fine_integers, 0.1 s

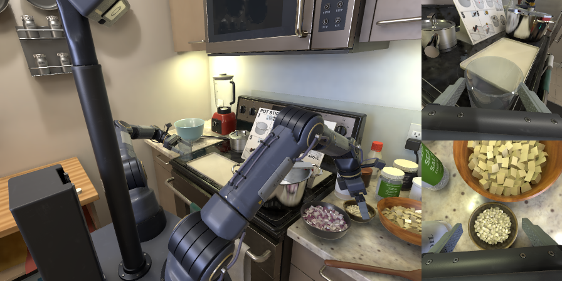R 656 -329 55, 20 -31 -93, -84 -54 0, 110. L 504 502 65, 43 -82 -37, -89 -46 0, 97. Base. Camera -145 -499 585, 59 71 -37, 75 -65 -5
65606,-32948,5487,25584,-14019,4948,11000,50389,50195,6512,18921,-11452,12781,9738,0,0,0

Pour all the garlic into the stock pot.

65806,-33557,2220,25545,-14038,5001,11000,48842,53178,8379,18919,-11453,12780,9738,-4,6,-1
